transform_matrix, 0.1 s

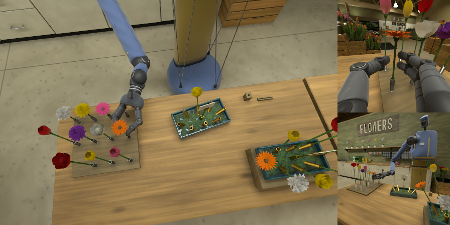R 603 -683 925, 86 -51 -6, -51 -86 -1, 17, tips 0 -21 176, 15 19 178, -15 19 178. Base. Camera 869 -557 1711, -33 11 -94, 33 95 -1
matrix: 0.049 -0.511 0.858 0.603 -0.036 -0.860 -0.510 -0.683 0.998 -0.006 -0.060 0.925; gripper: 0.017; thumb: 0.000 -0.021 0.176; index: 0.015 0.019 0.178; middle: -0.015 0.019 0.178
base: 0.000 0.000 0.000

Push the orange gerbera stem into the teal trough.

matrix: 0.049 -0.511 0.858 0.603 -0.036 -0.860 -0.510 -0.683 0.998 -0.006 -0.061 0.925; gripper: 0.009; thumb: 0.000 -0.017 0.177; index: 0.015 0.014 0.178; middle: -0.015 0.013 0.178
